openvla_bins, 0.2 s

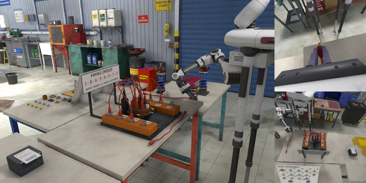R 446 50 1761, 63 75 -20, -58 27 -77, 16. Base. Camera 662, -4 -95 -31

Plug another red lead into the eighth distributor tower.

107 115 106 144 120 151 0 128 128 128
